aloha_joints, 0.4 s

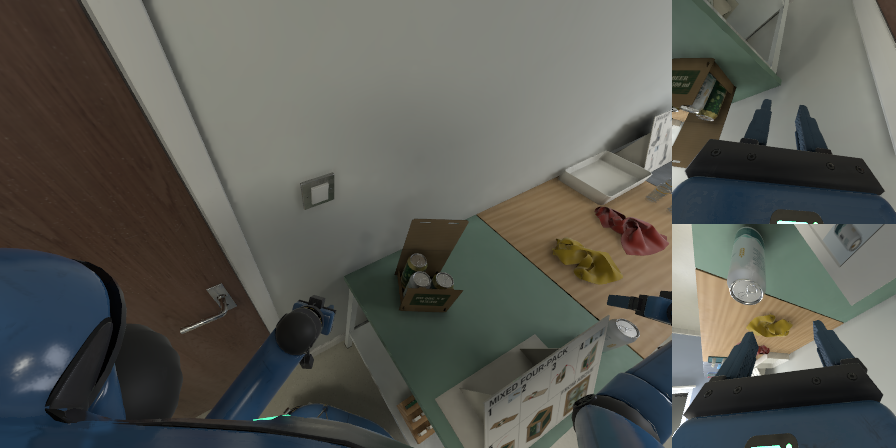R joints 46 36 72 21 -82 -38, 588 -627 263, 54 -5 -84, 10 100 0, 78. L joints -25 -27 139 -14 -81 23, 370 141 226, 58 0 -82, 0 100 0, 36. Torso joints 816. Base. Camera 104 22 918, 62 19 -76, 29 -96 0
[-0.433, -0.465, 2.434, -0.247, -1.405, 0.403, 0.38, 0.802, 0.626, 1.256, 0.366, -1.429, -0.670, 0.83, 0.816, 0.000, 0.000, 0.000]

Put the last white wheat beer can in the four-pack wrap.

[-0.430, -0.464, 2.434, -0.245, -1.405, 0.400, 0.38, 0.880, 0.706, 0.987, 0.422, -1.246, -0.787, 0.83, 0.816, 0.000, 0.000, 0.000]
